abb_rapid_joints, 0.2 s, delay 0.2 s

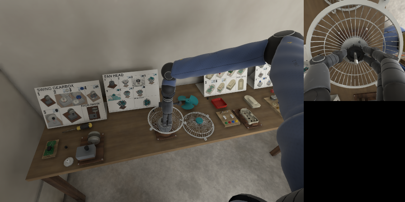R joints 90 42 -114 106 -68 -6 -15, 692 -249 128, -2 0 -100, -98 21 2, 44, tips 0 -32 176, 15 32 178, -15 37 178. Torso joints 890. Base. Camera 137 -27 889, 69 -16 -71, -23 -97 0
MoveAbsJ [89.7,42.3,-113.6,106.3,-68.0,-5.9,-14.9], vmax, fine, tool0;
g_MoveTo 44.0;
Set_thumb [0.0,-32.2,176.2];
Set_index [15.2,32.1,177.8];
Set_middle [-15.2,36.7,178.1];
Set_torso [890.5];
Set_base [0.0,0.0,0.0];

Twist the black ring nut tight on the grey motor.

MoveAbsJ [86.7,43.7,-109.1,106.1,-69.7,-6.9,30.8], vmax, fine, tool0;
g_MoveTo 29.0;
Set_thumb [0.0,-7.2,167.2];
Set_index [15.2,13.0,172.8];
Set_middle [-15.2,13.8,172.1];
Set_base [0.1,0.1,0.0];
